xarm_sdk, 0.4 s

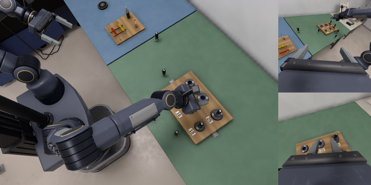R 646 -385 160, 74 -20 -64, -26 -97 0, 38. L 307 153 311, 53 -69 -49, -70 -68 22, 110. Base. Camera 364 -525 925, 10 38 -92, 83 -53 -13
right.set_servo_cartesian([646.5, -385.4, 159.9, 179.8, -50.2, -14.6])
right.set_gripper_position(296)
left.set_servo_cartesian([307.5, 153.3, 310.7, 156.0, -57.4, -24.9])
left.set_gripper_position(850)
base.move(0.0, 0.0, 0.0)

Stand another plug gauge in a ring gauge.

right.set_servo_cartesian([620.2, -284.9, 159.2, 180.1, -50.0, -0.6])
left.set_servo_cartesian([307.2, 153.7, 310.7, 156.0, -57.4, -24.9])
base.move(0.1, 0.0, 0.0)
